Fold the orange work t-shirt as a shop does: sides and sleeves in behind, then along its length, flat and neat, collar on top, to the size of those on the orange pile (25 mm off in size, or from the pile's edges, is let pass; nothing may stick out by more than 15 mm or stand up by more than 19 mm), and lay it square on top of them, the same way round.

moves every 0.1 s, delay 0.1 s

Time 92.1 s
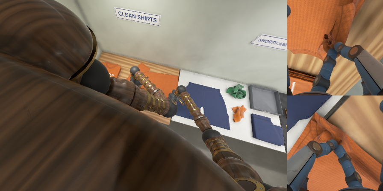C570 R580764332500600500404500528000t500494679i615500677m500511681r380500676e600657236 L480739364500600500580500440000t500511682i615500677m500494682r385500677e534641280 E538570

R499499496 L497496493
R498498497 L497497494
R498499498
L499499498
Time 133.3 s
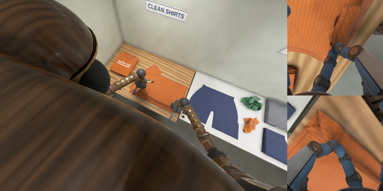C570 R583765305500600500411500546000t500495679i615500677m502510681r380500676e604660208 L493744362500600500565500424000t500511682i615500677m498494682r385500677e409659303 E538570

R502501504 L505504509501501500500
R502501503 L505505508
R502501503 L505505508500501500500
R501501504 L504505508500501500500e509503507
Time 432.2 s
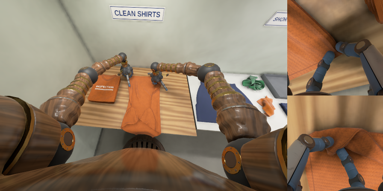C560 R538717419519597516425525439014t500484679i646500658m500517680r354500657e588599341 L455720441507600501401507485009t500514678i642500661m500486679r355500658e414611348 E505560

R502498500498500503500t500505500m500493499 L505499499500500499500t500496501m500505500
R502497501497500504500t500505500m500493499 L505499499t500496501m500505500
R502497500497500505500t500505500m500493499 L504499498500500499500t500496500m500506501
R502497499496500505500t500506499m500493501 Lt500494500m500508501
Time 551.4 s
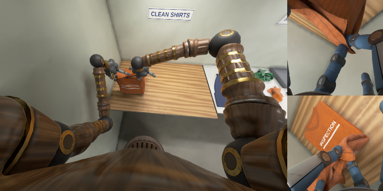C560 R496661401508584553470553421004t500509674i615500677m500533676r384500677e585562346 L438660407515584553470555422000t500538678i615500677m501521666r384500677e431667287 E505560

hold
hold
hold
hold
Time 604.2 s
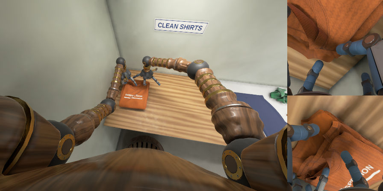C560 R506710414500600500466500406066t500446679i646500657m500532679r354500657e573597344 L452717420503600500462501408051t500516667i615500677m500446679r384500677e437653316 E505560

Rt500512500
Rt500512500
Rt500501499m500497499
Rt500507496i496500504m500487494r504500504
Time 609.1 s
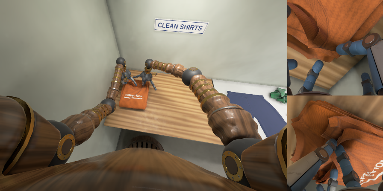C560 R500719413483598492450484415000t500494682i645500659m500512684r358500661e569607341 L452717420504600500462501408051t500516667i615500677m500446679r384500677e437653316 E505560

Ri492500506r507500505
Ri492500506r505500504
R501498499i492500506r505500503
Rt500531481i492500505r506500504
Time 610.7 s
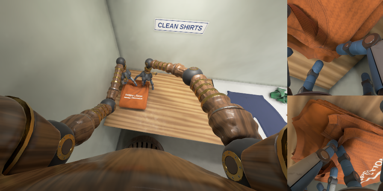C560 R500718413483598492450484415000t500495681i616500677m500512684r384500677e569607341 L452717420504600500462501408051t500516667i615500677m500446679r384500677e437653316 E505560

hold
hold
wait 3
L501495500
L501491501
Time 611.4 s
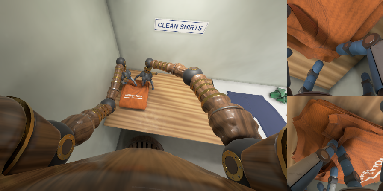C560 R500718414483598492450484415000t500495681i616500677m500512684r384500677e570606341 L452717420504600500462501408051t500516667i615500677m500446679r384500677e437653316 E505560

L502489501
L502489501
L502489501
L502489501
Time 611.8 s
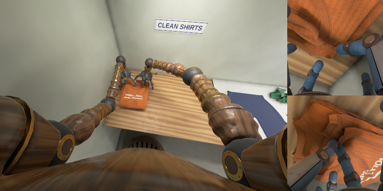C560 R500718414483598492450484415000t500495681i616500677m500512684r384500677e569606341 L452713421503600500462501408051t500516667i615500677m500446679r384500677e437652317 E505560

L502489501
L501489501
L502493500499501500500
L502498499498502500500
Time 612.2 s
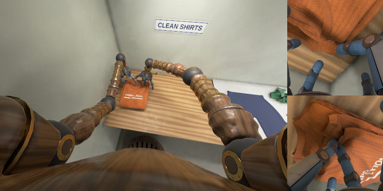C560 R500718414483598492450484415000t500495681i616500677m500512684r384500677e570606341 L453709422504600500462501408051t500516667i615500677m500446679r384500677e437651318 E505560

L503500499497504500500
L504499500497505499500
L505498500496506499500
L505499500496507499500
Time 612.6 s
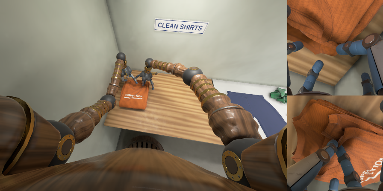C560 R500718414483598492450484415000t500495681i616500677m500512684r384500677e570606341 L454709422504600495456497410051t500516667i615500677m500446679r384500677e437649321 E505560

L505499500496507499500
L505499500495507500500
L506499500495507500500
L505499500496506499500
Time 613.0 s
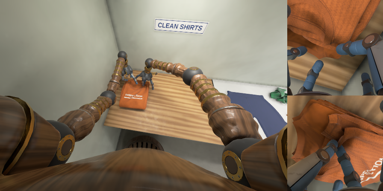C560 R500718414483598492450484415000t500495681i616500677m500512684r384500677e570606341 L456709422504599487446491416051t500516667i615500677m500446679r384500677e438644326 E505560

L503499499498504499500
hold
hold
hold
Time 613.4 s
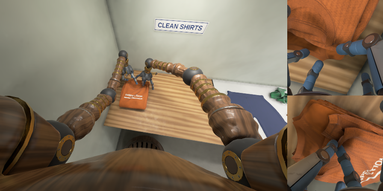C560 R500718413483598492450484415000t500495681i616500677m500512684r384500677e570606341 L457709422504599484442489419051t500516667i615500677m500446679r384500677e439641329 E505560

L502499499499502500500t500515512i531500480m500506500r470500480
L503499499497504500500m500511500
L504498499497504500500t500509508i522500484m500512500r477500484
L503498500498503500500t500500502m500512500
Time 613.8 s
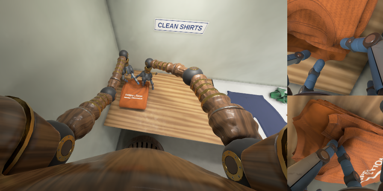C560 R500718414483598492450484415000t500495681i616500677m500512684r384500677e570606341 L458709422503598481439487422057t500530678i643500661m500453679r359500661e439640331 E505560

Lm500513500
Lm500513500
L500499498t500497499m500504499
Lt500490495i496500504m500512494r503500503
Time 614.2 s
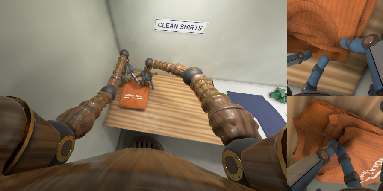C560 R500718413483598492450484415000t500495681i616500677m500512684r384500677e570606341 L458709422503598479437486423041t500528679i646500658m500468679r354500657e440638333 E505560

Lt500500499i501500500m500504500r500500501
Lt500496498i498500502m500509497r502500502
Lt500491496i496500503m500515493r508500506
Lt500504502i502500498m500498502r499500499
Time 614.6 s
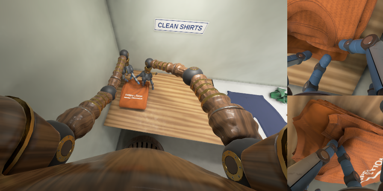C560 R500718413483598492450484415000t500495681i616500677m500512684r384500677e570606341 L458709422503598479437486423026t500522676i644500660m500476676r356500659e440638333 E505560

hold
Li505500496
Li505500496
L502502499500498500500i503500497
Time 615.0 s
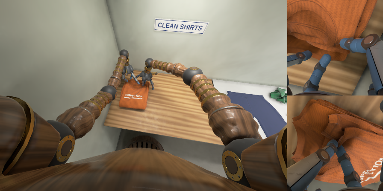C560 R500718413483598492450484415000t500495681i616500677m500512684r384500677e570606341 L458709422503598480438486423035t500527679i644500659m500473679r355500658e440638333 E505560

L504505501500497500500
L505506502500496500500i502500498
L504505501500496500500
L503504499
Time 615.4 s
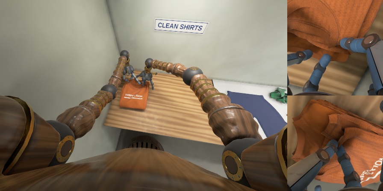C560 R500718413483598492450484415000t500495681i616500677m500512684r384500677e570606341 L460711423504598479441486420036t500528679i644500660m500472679r354500658e441637334 E505560

L501503498501499500500
L500503498
L500503498
L500504498
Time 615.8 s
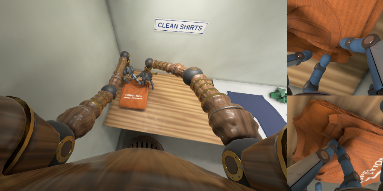C560 R500718413483598492450484415000t500495681i616500677m500512684r384500677e570606341 L460713423505598480443486419036t500528679i644500659m500472679r354500658e441637334 E505560

L500505498
L500505498
L501504497
L500505497
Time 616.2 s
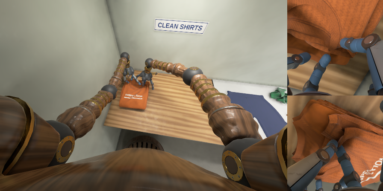C560 R500718413483598492450484415000t500495681i616500677m500512684r384500677e570606341 L460716423505598480443486419036t500528679i644500659m500472679r354500658e441637334 E505560

L500505498
L500504498
L500503498
L500503498
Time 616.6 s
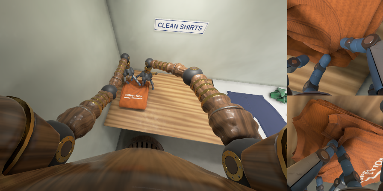C560 R500718413483598492450484415000t500495681i616500677m500512684r384500677e570606341 L460719423505598480443486419036t500528679i644500659m500472679r354500658e441637334 E505560

L500501498
L501500498
hold
hold
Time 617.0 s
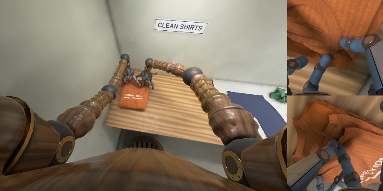C560 R500718413483598492450484415000t500495681i616500677m500512684r384500677e570606341 L460720423505598480443486419036t500528679i644500659m500472679r354500658e441637334 E505560

hold
L500498498t500498500i502500498m500502500
L499499497t500495500m500505500
L499499497m500505500
Lt500495500m500506500
L500498498t500495500m500506500
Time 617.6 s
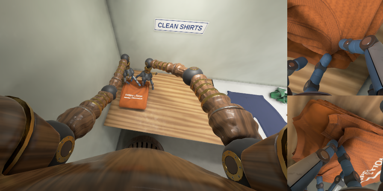C560 R500718413483598492450484415000t500495681i616500677m500512684r384500677e570606341 L460720423505598480443486419028t500524679i643500660m500476679r354500658e441637333 E505560

L500498497t500495500m500506500
Lt500495500m500506500
L500498497t500495500m500506499
Lt500495500m500506499
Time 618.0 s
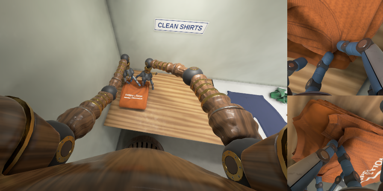C560 R500718413483598492450484415000t500495681i616500677m500512684r384500677e570606341 L459720422505598480443486419015t500518679i643500660m500483680r354500658e441638333 E505560

L499498497t500495500m500506500
L500497498t500495500m500505500
L500497498t500495500m500506500
L501497498t500494499m500507501
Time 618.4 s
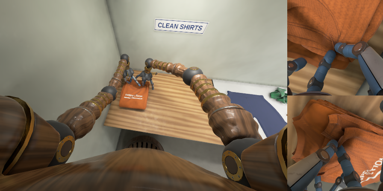C560 R500718413483598492450484415000t500495681i616500677m500512684r384500677e570606341 L459719422505598480443486419003t500512679i643500660m500489680r354500658e441638332 E505560

L500497499t500493499m500508500
L500497499t500492500m500509499
L501497498t500492496m500514494r501500501
L501498498t500481488i499500500m500531483r506500505
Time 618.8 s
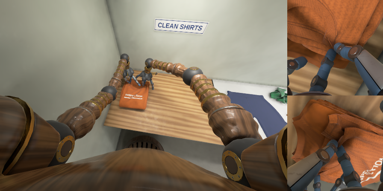C560 R500718413483598492450484415000t500495681i616500677m500512684r384500677e570606341 L459718422504598480443486419001t500510682i643500660m500489684r354500658e441638332 E505560

Lt500472480i495500504m500544471r508500506
Lt500468478i493500506m500545468r508500506
Li494500504r508500506
Li495500503m500544469r508500505
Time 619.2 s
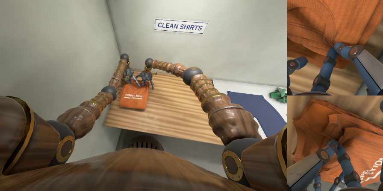C560 R500718413483598492450484415000t500495681i616500677m500512684r384500677e570606341 L459718422504598480443486419000t500511682i636500666m500493682r362500664e441638332 E505560

Li496500503r508500505
Li492500505r508500505
Li494500504r508500505
Li498500501r508500504
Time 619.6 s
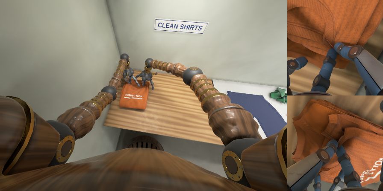C560 R500718413483598492450484415000t500495681i616500677m500512684r384500677e570606341 L459718422504598480443486419000t500511682i629500671m500493683r371500670e441638332 E505560

Li498500501r508500504
Lr507500504
Li497500501r505500503
R501498498 L500497499i497500501
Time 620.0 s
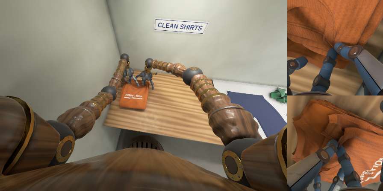C560 R500718413483598492450484415000t500495681i616500677m500512684r384500677e570606341 L459718422504598480443486419000t500511682i625500673m500493683r381500675e441638332 E505560

R501497498 L500496499i497500502r502500501
R501495498 L501495498i495500502
R500495499 L501495498i496500502
R500495499501500500500 L500495498
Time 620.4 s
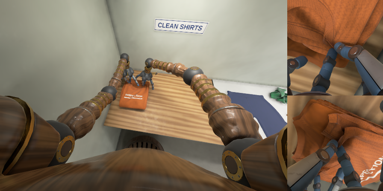C560 R500717413483598492450484415000t500495681i616500677m500512684r384500677e570606341 L459717422505598480443486419000t500511682i621500675m500493683r384500677e441638332 E505560

R501495498 L500495499501500499500i497500501
R501494499 L501494499i498500501
R500493499501500500500e496495503 L501494499501500500500i498500501
R500493499 L500494499i499500500
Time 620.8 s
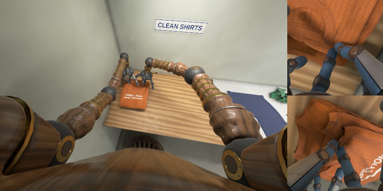C560 R500715414483598493450485415000t500495681i616500677m500512684r384500677e572605342 L459715422505598481443487419000t500511682i616500677m500493683r384500677e440639331 E505560

R501493499501500500500 L500493499501500500500
R501493499501500500500 L501492500
R501493500501500500500 L501493500501500500500
R501493501501500500500 L500493500502500500500
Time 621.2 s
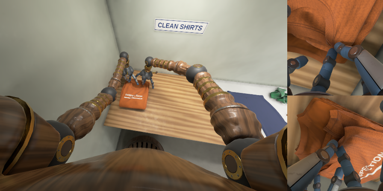C560 R500712414483598495450487414000t500495681i616500677m500512684r384500677e574602342 L459713423505598482443488419000t500511682i615500677m500493683r384500677e440640331 E505560

R501493501502500499500 L500493500
R501493501 L501493501502500500500
R501493502502500500500 L501493502
R501494503502500500500 L501495502502500499500
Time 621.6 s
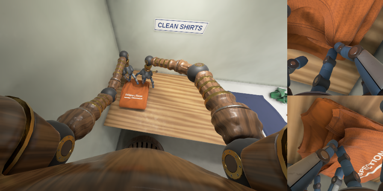C560 R500710415484599497450489414000t500495681i616500677m500512684r384500677e575601343 L459710424505599485443491419000t500511682i615500677m500493683r384500677e440641330 E505560

R502495503502500500500 L501495503
R501495502502500500500 L501495503502500500500
R501495503502500500500 L501495504502500500500
R501496503502500500500 L501496503502500500500
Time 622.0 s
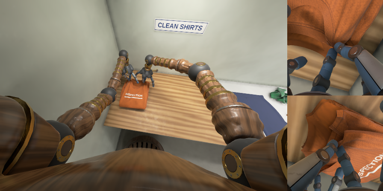C560 R501708417484599500450492414000t500495681i616500677m500512684r384500677e576599343 L460708425506599487443493418000t500511682i615500677m500493683r384500677e439640330 E505560

R501497503 L501497503
R501498503502500499500 L501498503502500500500
R501498504 L502497504
R501498503501500500500 L501498503502500499500
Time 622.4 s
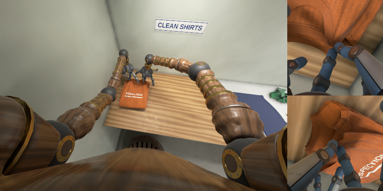C560 R501707419485599502450494414000t500495681i616500677m500512684r384500677e576599343 L460708428506599490443495418000t500511682i615500677m500493683r384500677e440640331 E505560

R501498503502500500500 L501498503
R502499502 L501499502501500500500
R502499502 L501498503
R501499502501500500500 L501499502501500500500
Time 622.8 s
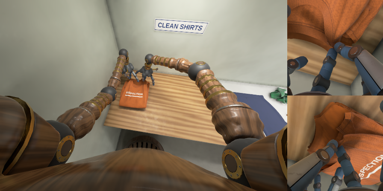C560 R501707421485599504450496414000t500495681i616500677m500512684r384500677e575599343 L460707430507599491442497418000t500511682i615500677m500493683r384500677e440639331 E505560

R500499502 L501499502
R501498501501500500500 L501499501501500500500
R501498500
R501499500501500500500 L501498499501500500500
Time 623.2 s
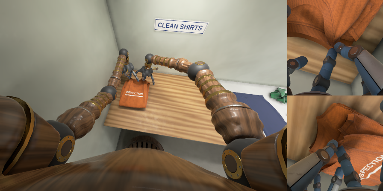C560 R502707422485599505450497413000t500495681i616500677m500512684r384500677e575599343 L461707431507599492442498418000t500511682i615500677m500493683r384500677e440638332 E505560

R501499499
hold
hold
hold
